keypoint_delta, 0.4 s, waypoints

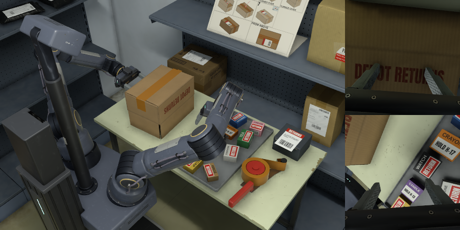R 93 1078 1166, -34 91 25, 93 36 -2, 90. L -200 1087 1456, 77 24 -59, 60 0 80, 90. Base. Camera 1218, -3 66 75, 100 5 0

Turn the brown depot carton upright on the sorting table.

R458496565474459518462456596 L500500500 B500500500
